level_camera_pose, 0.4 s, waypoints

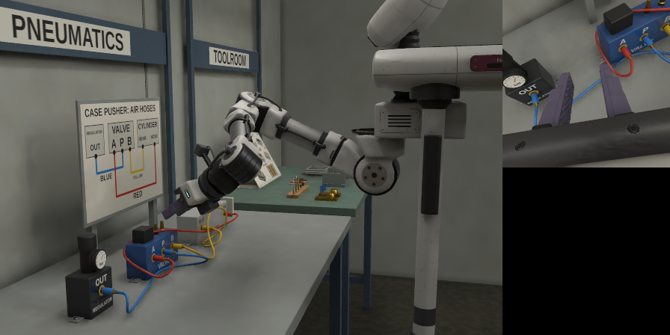R -177 267 1194, -70 54 47, 56 2 83, 31. Base. Camera 468, 0 14 99, 100 1 0
R456567548430554547556502583031 B500500500

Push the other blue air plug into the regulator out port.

R459565551432553550560502580031
